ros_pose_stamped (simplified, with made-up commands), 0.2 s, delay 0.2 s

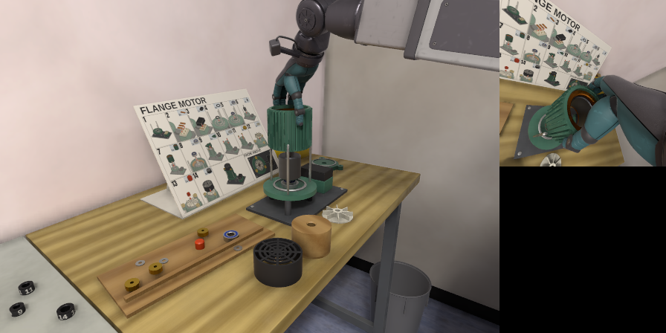R 678 -146 1056, -2 -1 -100, 83 -56 -2, 93, tips 16 -6 123, 22 109 115, 5 106 122, -13 109 118, -28 101 98. Base. Camera 296 501 1194, 58 -74 -33, -80 -60 -4
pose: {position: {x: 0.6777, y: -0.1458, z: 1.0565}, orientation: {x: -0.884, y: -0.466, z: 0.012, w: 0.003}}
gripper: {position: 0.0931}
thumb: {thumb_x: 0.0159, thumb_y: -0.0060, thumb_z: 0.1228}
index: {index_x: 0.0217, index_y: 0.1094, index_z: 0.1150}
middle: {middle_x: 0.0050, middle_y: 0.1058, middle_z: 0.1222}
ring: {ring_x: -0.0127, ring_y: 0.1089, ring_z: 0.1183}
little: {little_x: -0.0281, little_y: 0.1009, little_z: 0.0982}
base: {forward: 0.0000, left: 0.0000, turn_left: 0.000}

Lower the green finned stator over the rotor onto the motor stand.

pose: {position: {x: 0.6778, y: -0.1463, z: 1.0267}, orientation: {x: -0.884, y: -0.466, z: 0.012, w: 0.002}}
gripper: {position: 0.0841}
thumb: {thumb_x: 0.0116, thumb_y: 0.0400, thumb_z: 0.1188}
index: {index_x: 0.0185, index_y: 0.0886, index_z: 0.1199}
middle: {middle_x: 0.0062, middle_y: 0.0882, middle_z: 0.1240}
ring: {ring_x: -0.0098, ring_y: 0.0974, ring_z: 0.1223}
base: {forward: -0.0001, left: 0.0002, turn_left: 0.000}
